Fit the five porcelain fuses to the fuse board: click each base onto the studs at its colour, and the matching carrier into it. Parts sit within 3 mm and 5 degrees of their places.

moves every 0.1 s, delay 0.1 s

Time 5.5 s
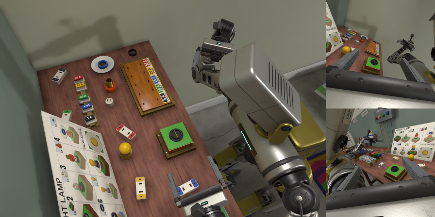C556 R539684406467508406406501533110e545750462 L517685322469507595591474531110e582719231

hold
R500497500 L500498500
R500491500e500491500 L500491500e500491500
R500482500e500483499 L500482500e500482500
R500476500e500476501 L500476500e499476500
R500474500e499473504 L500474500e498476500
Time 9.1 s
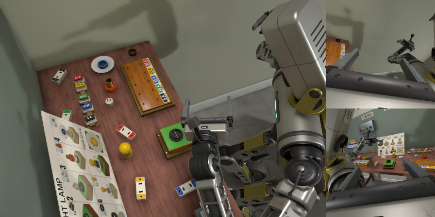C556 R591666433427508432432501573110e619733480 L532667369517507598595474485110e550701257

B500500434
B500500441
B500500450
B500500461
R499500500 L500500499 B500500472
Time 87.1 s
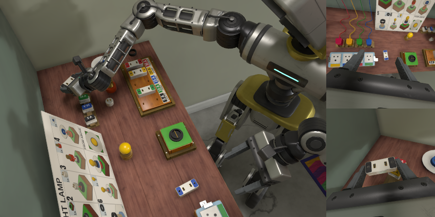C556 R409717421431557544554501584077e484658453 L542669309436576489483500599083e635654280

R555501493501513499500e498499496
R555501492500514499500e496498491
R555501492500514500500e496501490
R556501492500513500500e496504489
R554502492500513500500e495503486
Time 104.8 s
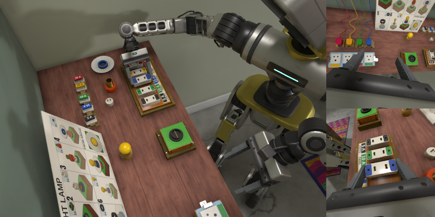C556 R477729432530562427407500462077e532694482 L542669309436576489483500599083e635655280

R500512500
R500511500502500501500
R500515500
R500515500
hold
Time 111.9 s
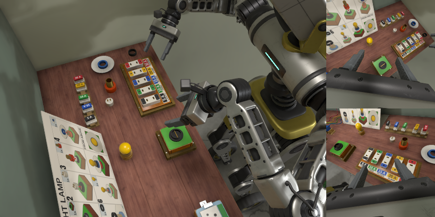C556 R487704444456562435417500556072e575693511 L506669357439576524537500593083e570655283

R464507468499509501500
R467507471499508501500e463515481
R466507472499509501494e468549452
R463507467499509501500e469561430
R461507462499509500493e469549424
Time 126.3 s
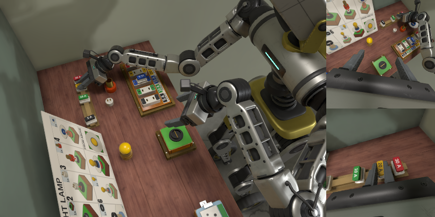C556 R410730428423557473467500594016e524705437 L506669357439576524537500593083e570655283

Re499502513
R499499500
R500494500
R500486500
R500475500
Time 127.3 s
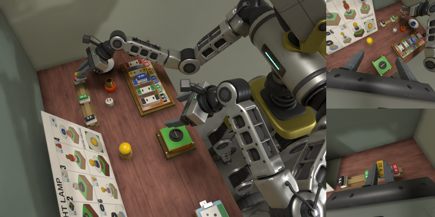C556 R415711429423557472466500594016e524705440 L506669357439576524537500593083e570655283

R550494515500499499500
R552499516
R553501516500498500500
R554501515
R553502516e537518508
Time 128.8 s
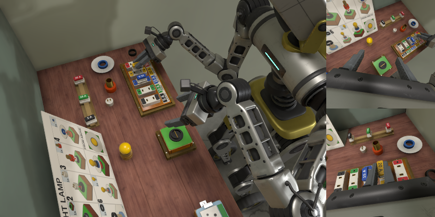C556 R469718446424557469463500593016e569727446 L506669357439576524537500593083e570655283

hold
R500501500
R500504500
R500508501
R500510501e508501504
R501511500e509501507
R501512500e507500505
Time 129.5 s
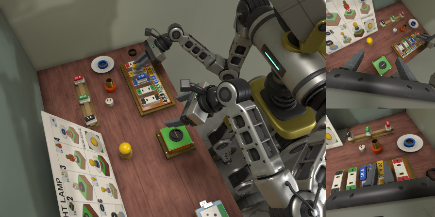C556 R469721446424557469463500593016e570727446 L506669357439576524537500593083e570655283

R501514500501500498500
R501514500
R501513500
R501513500500500497500
hold
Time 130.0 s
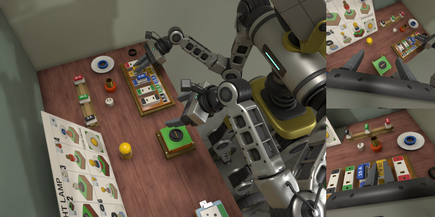C556 R469724446423557470463499593016e573727447 L506669356439576525537500593083e570655283

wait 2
R501508500501500499500
R501503500500500500500
R500500500
R500498500
hold
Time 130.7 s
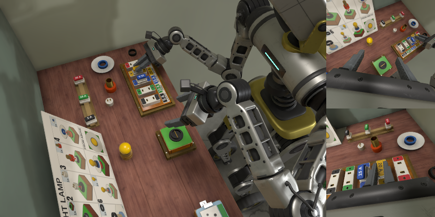C556 R469724446423557469463500593016e573727447 L506669356439576524537500593083e570655283

hold
R501499500
R501500500500500500510
R501501500500500500509
hold
hold
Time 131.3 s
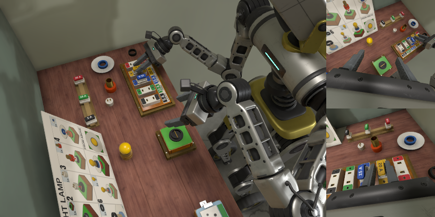C556 R469724446424557469463500593025e573727447 L506669357439576524537500593083e570655283

hold
R500500500
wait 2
R500494500
R499488500
R497482500
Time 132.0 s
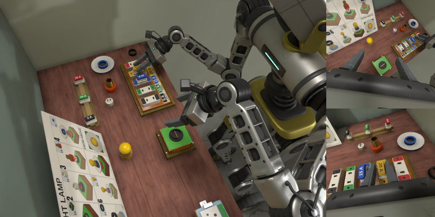C556 R469722446424557469463500593025e572727447 L506669357439576524537500593083e570655283

R493480499
R481482498
R467488496e464494505
R455495495e460490505
R448499494
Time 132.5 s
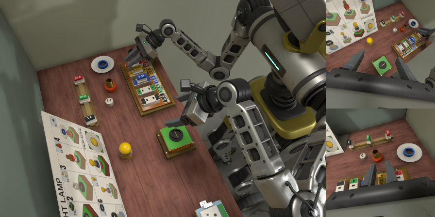C556 R459714445424557469463500593025e560725448 L506669357439576524537500593083e570655283

R445501494500499500500
R445503494
R445503494
R446503494
R449504494
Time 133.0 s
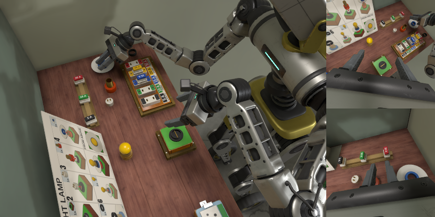C556 R429715441425558468462500592025e537716448 L506669357439576524537500593083e570655283

R454505495e468474502
R464505496
R475506497
R487508498
R496510499
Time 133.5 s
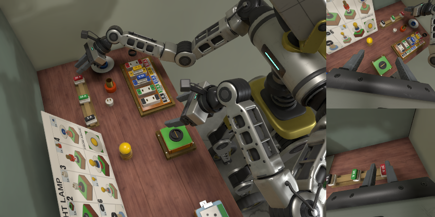C556 R409718439424557468462500592025e521703447 L506669356439576524537500593083e570655283

hold
hold
R500500500
hold
R499501500500500500504
R497505499
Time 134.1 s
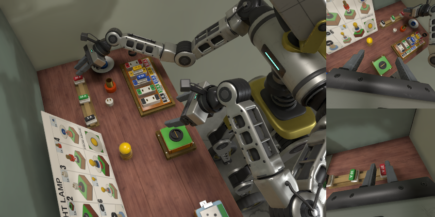C556 R409720439424557469462500592025e521703447 L506669357439576524537500593083e570655283

R495510498500500500505
R494517498
R494521498500501500500
R497519499
R499514499
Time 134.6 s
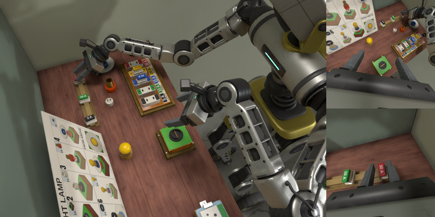C556 R406728438424557469462500593032e520701447 L506669357439576524537500593083e570655283

R500508500
hold
hold
R500500500500500500468
hold
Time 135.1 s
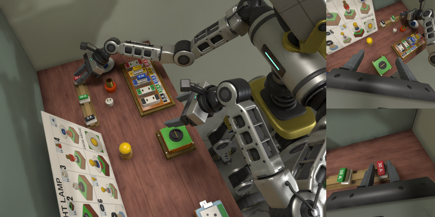C556 R406730438424557469463500593029e520702447 L506669357439576524537500593083e570655283

hold
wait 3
R500496500
R500490500
R500482500
R503477501
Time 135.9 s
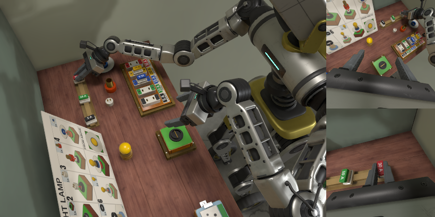C556 R406727438424557469463500593016e520701447 L506669357439576524537500593083e570655283

R511478504
R522482507
R534487511e523523507
R542492514
R546496516
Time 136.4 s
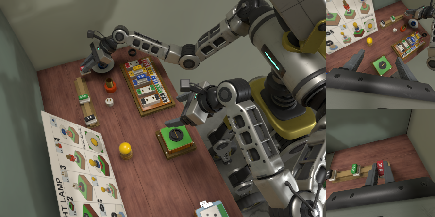C556 R418718442424557470463500593016e525707448 L506669357439576525537500593083e570655283

R547497516
R548498516
R548499516
R547499516e535516510
R546499515e534513511
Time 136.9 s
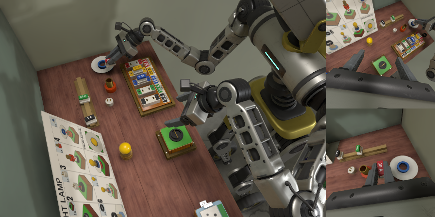C556 R443716451424557470463500593016e544720451 L506669357439576525537500593083e570655283

R542499514
R537500513
R528502510
R520504507
R510506504
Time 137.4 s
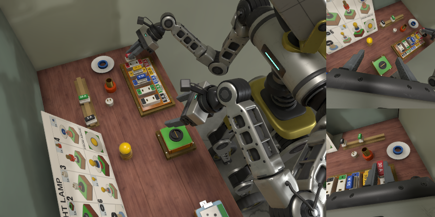C556 R463716458424557469463500593016e560725455 L506669357439576524537500593083e570655283

R503507501
R500505500
hold
hold
R500504500
R501509499
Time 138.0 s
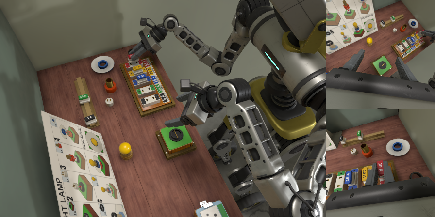C556 R464718458424557469463500593016e563726455 L506669357439576524537500593083e570655283

R501511499
R501511500
R500513501
R500518501501500497500
R500523501
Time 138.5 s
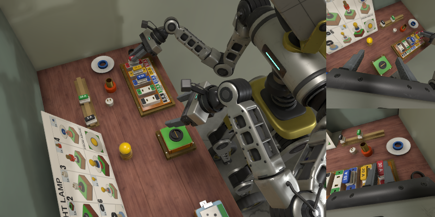C556 R465721458423555469463500593016e566726454 L506669356439575525537500593083e570655283

R500527501501500495500
hold
hold
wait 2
R500523501
R500518501501500495500
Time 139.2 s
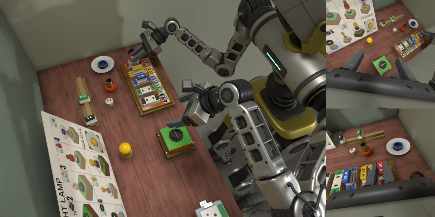C556 R465721458422555469463499593016e566726453 L507669356439575525537500593083e570655283

R500510501
R500501501500500497500e497499505
R500496501
R500490499
R500492499
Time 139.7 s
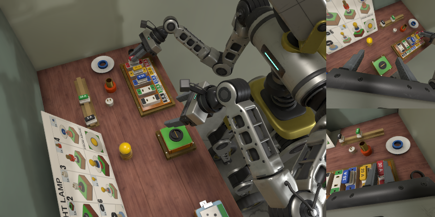C556 R465720458424558469463500593016e565726455 L506669357439576524537500593083e570655284

hold
hold
hold
R500504500
R501508501
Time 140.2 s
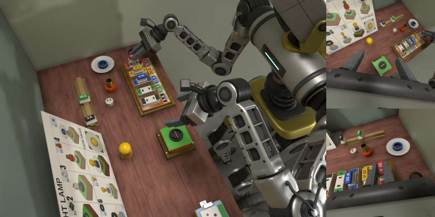C556 R465718458424558470463500593016e564726455 L506669357439576524537500593083e570655283

R501511501
R500511500
R500511500
R501514500501500498500
R501514500
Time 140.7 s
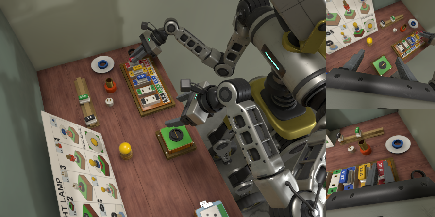C556 R465723458423557470463499593016e566726454 L506669356439576524537500593083e570655283

R501515500500500497500
R501514500
hold
hold
R501509500500500498500
R500504500500500500500
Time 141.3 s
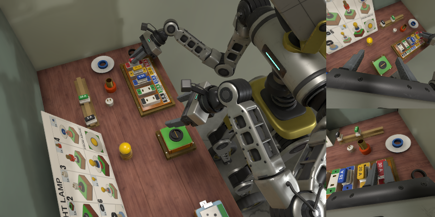C556 R465724458424557470463500593016e566726454 L506669356439576525537500593083e570655283

R500500500
R500498500
hold
hold
R500499500
R500500500500500500510
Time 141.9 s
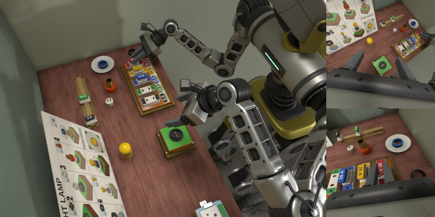C556 R465724458424557470463500593016e566726453 L506669357439576524537500593083e570655283

R500501500500500500509
hold
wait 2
R501500500
hold
hold
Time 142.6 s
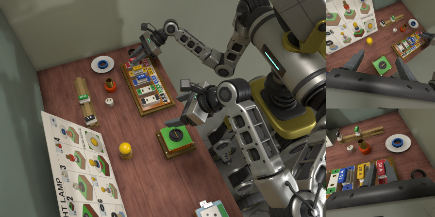C556 R465724458424557470463500593025e567726453 L506669357439576524537500593083e570655283

hold
R500496500
R500490500
R499483499
R496479497
R488481490
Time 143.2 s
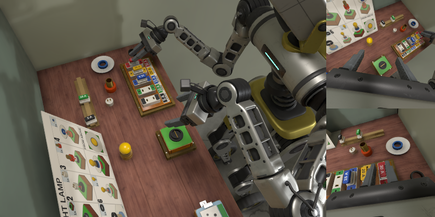C556 R464719458424557470463500593025e565726454 L506669357439576524537500593083e570655283

R480487481501501499503e477495497
R472494473501501497500
R466498468501502497500e469491480
R463500466501502497500e468488466
R463502465501502497500e469485462
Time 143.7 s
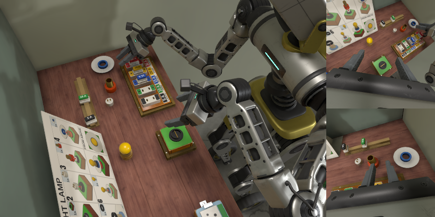C556 R451714445425561472465500594028e551723449 L506669357439576524537500593083e570655283

R464502465501501497500e472483468
R463503465501501497503e473480468
R463503465501502497500e474478471
R464503465501502497500
R467503468501502498500
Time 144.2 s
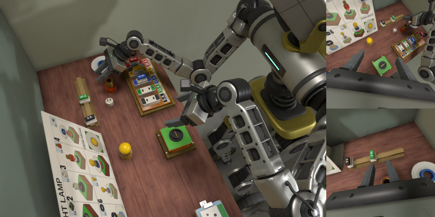C556 R431715426429566476468500595031e535713431 L506669356439576524537500593083e570655283

R471504472501501498500
R478506480500501498500
R486507487500501499500e492487489
R493509494e498493490
R498509497
